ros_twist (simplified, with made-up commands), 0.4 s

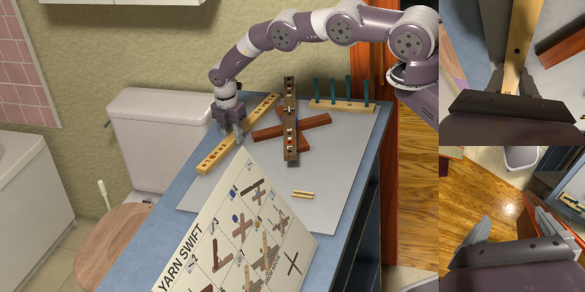R 319 -145 311, 0 0 -100, 0 100 0, 94. L 457 561 27, -1 0 -100, -78 -63 0, 34. Base. Camera -1062 898 1078, 81 -15 -57, -29 -94 -16

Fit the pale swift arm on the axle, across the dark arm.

right_twist: {linear: {x: 0.000, y: 0.000, z: 0.000}, angular: {x: 0.00, y: 0.00, z: 0.00}}
right_gripper: {position: 0.094}
left_twist: {linear: {x: 0.000, y: -0.001, z: 0.155}, angular: {x: -0.01, y: -0.01, z: 0.02}}
left_gripper: {position: 0.000}
cmd_vel: {linear: {x: 0.000, y: 0.000}, angular: {z: 0.000}}
